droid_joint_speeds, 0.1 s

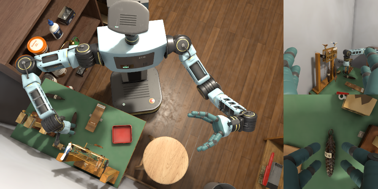R joints 111 91 -111 116 -91 89 -52, 386 -408 72, 0 0 -100, -23 -97 0, 35, tips 18 -25 131, 19 26 131, -19 26 131, -19 -26 131. L joints 56 28 3 82 -59 86 -130, 517 195 438, 7 -98 18, -100 -7 0, 112, tips 19 66 131, 19 -66 131, -19 -66 131, -19 66 131. Torso joints 568. Base. Camera 582 -25 1237, -28 4 -96, 13 99 0

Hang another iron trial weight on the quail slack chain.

[-0.22, 0.12, -0.12, 0.16, -0.20, -0.28, 0.17, 0.78, 0.000, 0.000, 0.000, 0.000, 0.000, 0.000, 0.000, 0.000, 0.000, 0.000, 0.000, 0.000, 0.00, 0.00, 0.00, 0.00, 0.00, 0.00, 0.00, 0.00, 0.000, 0.000, 0.000, 0.000, 0.000, 0.000, 0.000, 0.000, 0.000, 0.000, 0.000, 0.000, 0.000, 0.000, 0.000, 0.00]
